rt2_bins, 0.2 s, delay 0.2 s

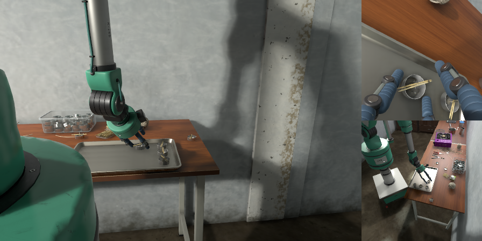R 657 394 34, 68 29 -68, 63 26 73, 60. Camera 29 -283 385, 76 58 -28, 61 -80 1

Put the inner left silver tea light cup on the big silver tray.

0 127 127 138 128 128 128 133
